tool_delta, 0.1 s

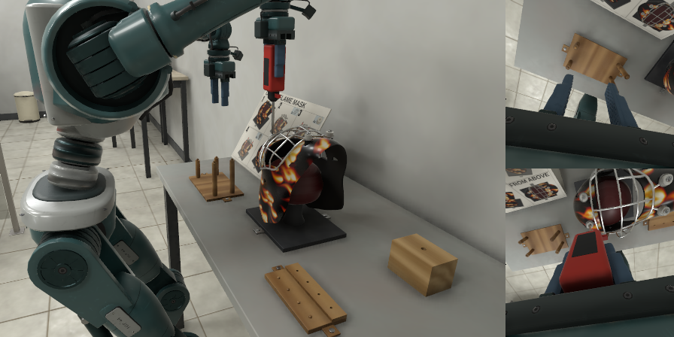R 53 99 940, 2 100 1, 42 0 -91, 42. L -98 217 1176, 1 100 0, 59 0 -81, 46. Base. Camera 489, 1 35 94, 100 -2 0

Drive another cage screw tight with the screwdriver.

R500500509500500500490 L501500500500500500500 B500500500
